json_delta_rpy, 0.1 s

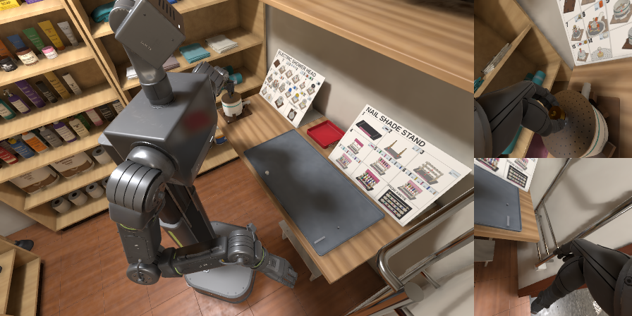R 380 -200 138, 0 0 -100, 100 0 0, 81, tips 13 -10 103, 18 89 104, 3 90 105, -11 90 102, -24 88 86. L -45 692 146, -1 -1 -100, 5 -100 1, 21, tips 14 -23 104, 20 -56 105, 5 -57 105, -8 -34 52, -17 -33 47. Base. Camera 399 -407 925, -26 60 -75, 96 27 -11

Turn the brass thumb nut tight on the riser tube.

{"left": {"position": {"x": -0.2, "y": -0.4, "z": -0.1}, "rotation": {"roll": -0.1, "pitch": 0.2, "yaw": -11.2}, "grip": 0.08}}
